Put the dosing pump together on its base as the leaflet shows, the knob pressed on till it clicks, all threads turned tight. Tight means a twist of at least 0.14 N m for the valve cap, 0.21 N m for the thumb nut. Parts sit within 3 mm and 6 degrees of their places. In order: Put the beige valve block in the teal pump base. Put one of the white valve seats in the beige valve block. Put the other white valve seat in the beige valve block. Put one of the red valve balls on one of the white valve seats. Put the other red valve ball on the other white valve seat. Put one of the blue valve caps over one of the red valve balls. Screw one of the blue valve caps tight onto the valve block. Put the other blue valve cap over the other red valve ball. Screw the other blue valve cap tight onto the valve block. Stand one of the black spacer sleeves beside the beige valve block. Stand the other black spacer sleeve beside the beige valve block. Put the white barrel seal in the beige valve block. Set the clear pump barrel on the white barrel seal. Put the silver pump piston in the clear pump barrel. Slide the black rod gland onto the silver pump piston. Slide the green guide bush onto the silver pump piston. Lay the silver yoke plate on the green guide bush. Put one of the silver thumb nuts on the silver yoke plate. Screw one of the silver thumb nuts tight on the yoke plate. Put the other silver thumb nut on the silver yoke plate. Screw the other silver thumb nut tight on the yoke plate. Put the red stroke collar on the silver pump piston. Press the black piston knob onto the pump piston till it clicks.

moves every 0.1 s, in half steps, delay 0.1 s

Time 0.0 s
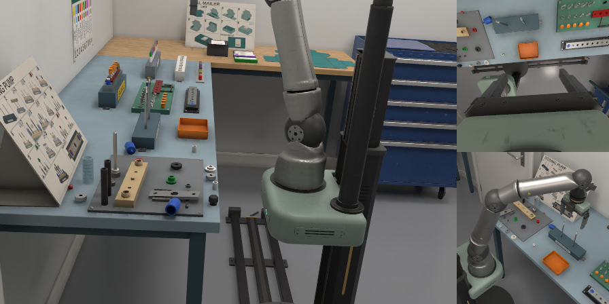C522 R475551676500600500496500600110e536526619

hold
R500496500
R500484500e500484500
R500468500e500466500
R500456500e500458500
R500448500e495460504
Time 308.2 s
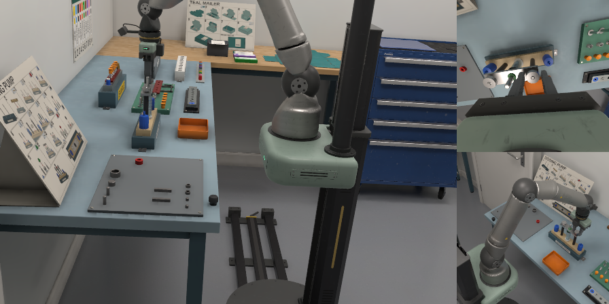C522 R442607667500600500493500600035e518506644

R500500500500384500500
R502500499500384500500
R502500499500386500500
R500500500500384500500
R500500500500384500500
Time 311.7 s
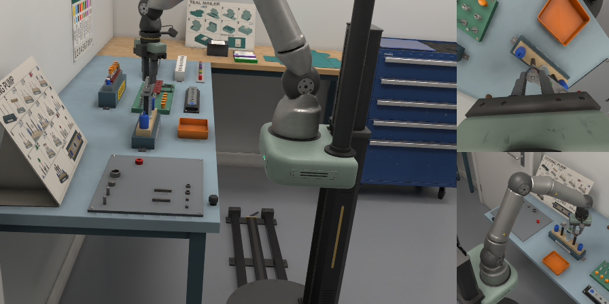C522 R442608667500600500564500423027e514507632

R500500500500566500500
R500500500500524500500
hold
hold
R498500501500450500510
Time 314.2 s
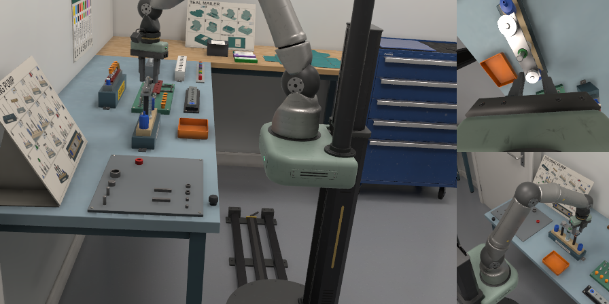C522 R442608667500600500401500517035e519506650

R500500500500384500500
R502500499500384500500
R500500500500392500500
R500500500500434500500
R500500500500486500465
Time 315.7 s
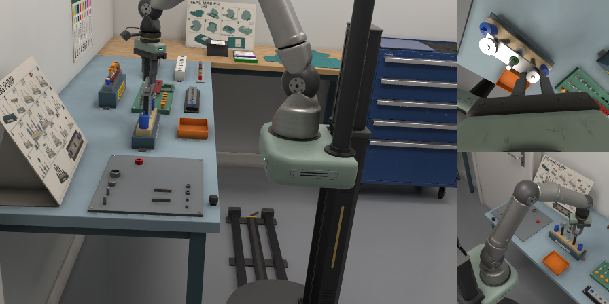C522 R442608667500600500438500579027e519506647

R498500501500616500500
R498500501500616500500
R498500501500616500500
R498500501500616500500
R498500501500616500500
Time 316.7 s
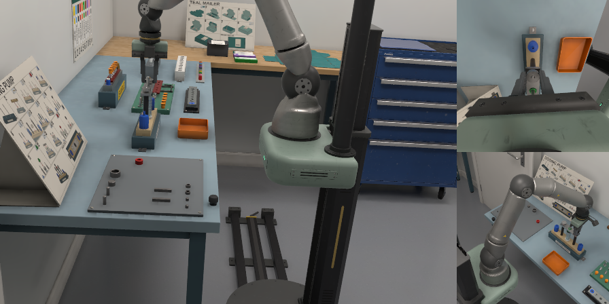C522 R442608667500600500599500512027e516506637

R498500501500616500500
R498500501500616500500
R500500500500616500500
R500500500500608500500
R500500500500566500500
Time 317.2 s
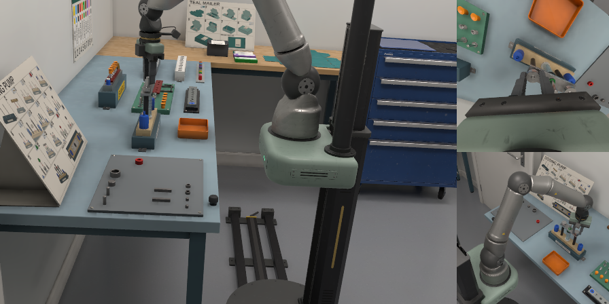C522 R442608667500600500546500411027e514507631

hold
hold
R500500500500500500500
R500500500500492500510
R500500500500450500509
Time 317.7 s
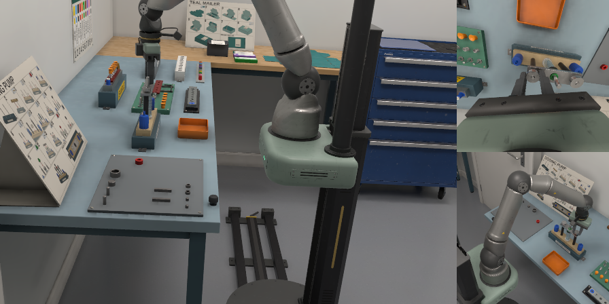C522 R442608667500600500528500404027e513508629

R498500501500408500500
R498500501500388500500
R500500500500384500500
R500500500500384500500
R500500500500384500500
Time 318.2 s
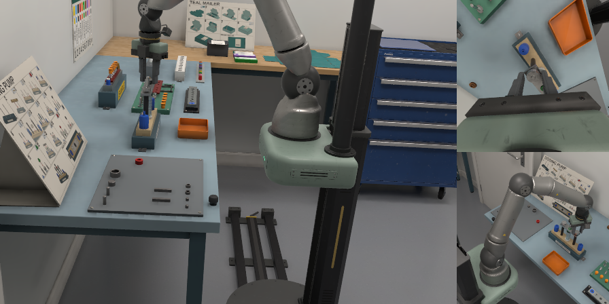C522 R442608667500600500594500465036e515507634

R500500500500384500500
R500500500500384500500
R500500500500386500500
R500500500500386500500
R500500500500384500500
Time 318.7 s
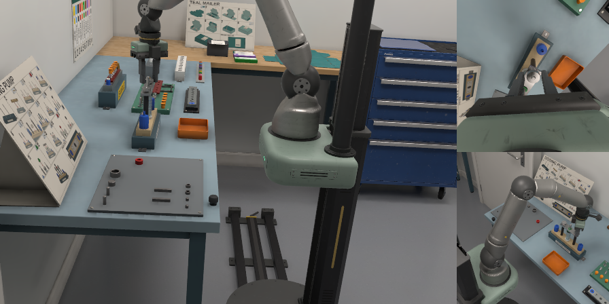C522 R442608667500600500573500568036e516506640

R500500500500384500500
R500500500500384500500
R500500500500384500500
R500500500500384500500
R500500500500384500500
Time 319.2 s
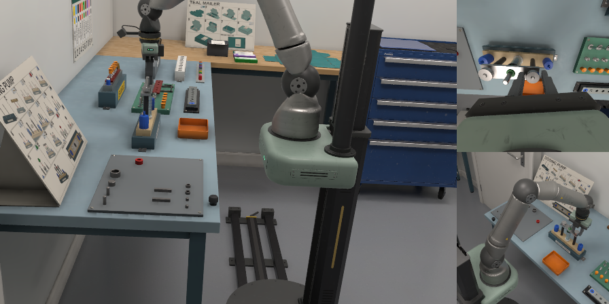C522 R442608667500600500471500596036e518506645

R502500499500384500500
R500500500500384500500
R500500500500386500500
R500500500500386500500
R500500500500384500500
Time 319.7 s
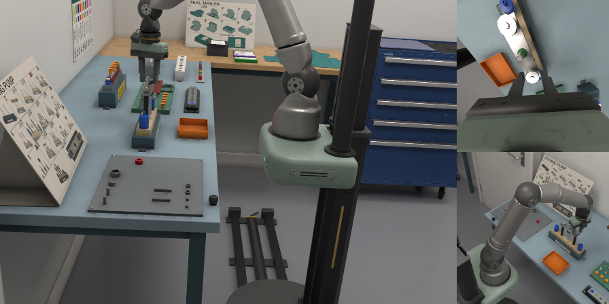C522 R442608667500600500401500516036e519506650

R500500500500384500500
R500500500500384500500
R500500500500392500500
R500500500500434500500
R500500500500486500464
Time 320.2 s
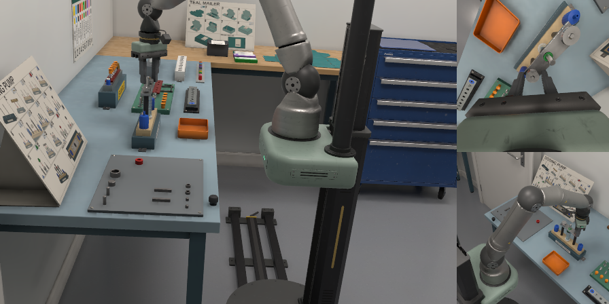C522 R442608667500600500436500423036e521506655

R500500500500546500500
R500500500500592500500
R499500498500612500500
R499500498501614502500
R499500498501614502500
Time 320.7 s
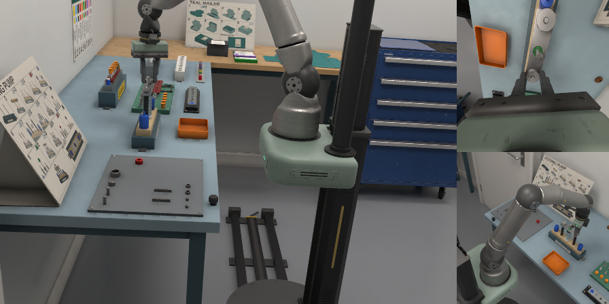C522 R442608667500600500402500478027e520506653

R499500498500614500500
R498500499500614500500
R498500499500614500500
R498500499500614500500
R498500499500614500500
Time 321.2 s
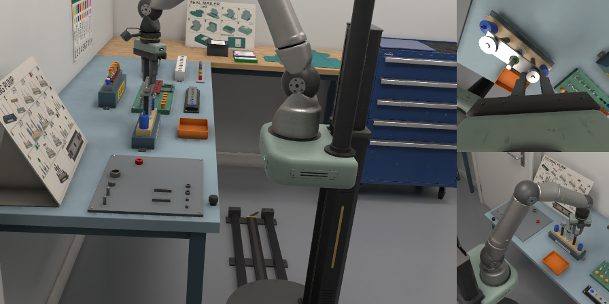C522 R442608667501600500436500577027e519506648

R498500499501614502500
R498500499501614502500
R498500499500614500500
R498500501500614500500
R498500501500614500500
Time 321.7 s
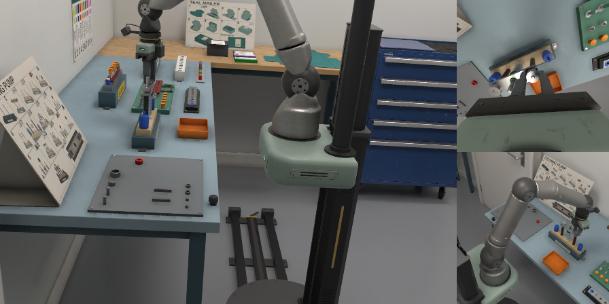C522 R442608667501600500539500592027e517506643

R498500501500606500500
R498500501500566500500
hold
R498500501500504500500
hold
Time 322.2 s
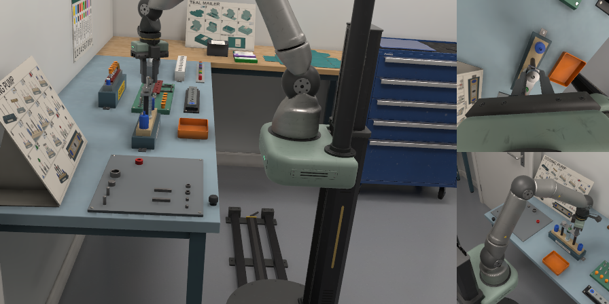C522 R442608666500600499585500552027e516506639

hold
R498500501500516500500
R498500501500536500500
R498500501502542499500
R498500501502542499500
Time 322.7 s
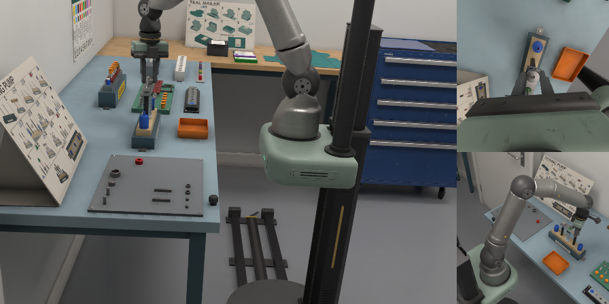C522 R442608666500600499592500539027e516506639

R498500501500542500500
R498500501500542500500
R498500501500542500500
R498500501500542500500
R498500501500532500500
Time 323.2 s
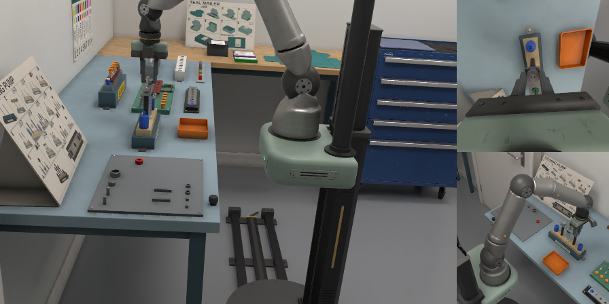C522 R442608666500600499600500499027e515506637

R498500501500520500500
R498500501500514500500
R498500501500514500500
R498500501500514500500
R498500501500516500500
